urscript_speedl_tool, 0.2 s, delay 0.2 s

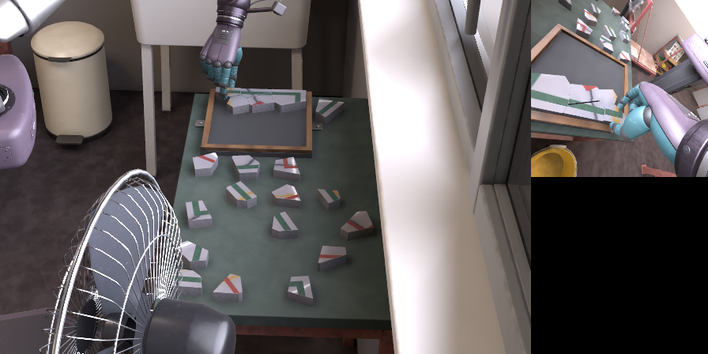R -74 1015 1656, -1 100 -3, -31 -3 -95, 16, tips 15 25 124, 16 67 125, 7 45 63, -10 42 56, -22 42 50. Base. Camera 1052, 1 60 80, 100 -1 0

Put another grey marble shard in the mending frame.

speedl(in_tool([0.000, 0.000, 0.000, 0.00, 0.00, 0.00]), a=5)
rq_move(213)
set_thumb([-0.003, -0.081, 0.019])
set_index([-0.010, 0.077, 0.020])
set_middle([0.000, 0.000, 0.000])
set_ring([0.000, 0.000, 0.000])
set_little([0.000, 0.000, 0.000])
set_base([0.000, 0.000, 0.00])
